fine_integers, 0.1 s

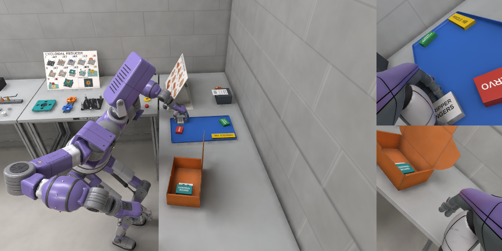R 349 -402 152, 0 0 -100, 87 50 0, 96, tips 15 -12 123, 24 106 124, 6 106 126, -10 40 66. L 296 448 19, 0 -1 -100, -94 -33 0, 39, tips 15 -17 125, 23 -71 126, 6 -71 126, -10 -40 66. Base. Camera 700 -898 1093, -20 76 -62, 97 26 0
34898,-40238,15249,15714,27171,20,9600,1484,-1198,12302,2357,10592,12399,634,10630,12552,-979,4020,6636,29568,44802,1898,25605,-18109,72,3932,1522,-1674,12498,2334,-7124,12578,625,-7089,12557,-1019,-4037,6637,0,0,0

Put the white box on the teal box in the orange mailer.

34903,-40231,15250,15714,27171,19,9600,1476,-1219,12335,2374,10533,12422,642,10595,12540,-953,4018,6709,29564,44806,1836,25605,-18107,73,2432,1522,-2519,12347,2323,-6759,12557,631,-6800,12453,-1018,-4042,6488,0,2,0
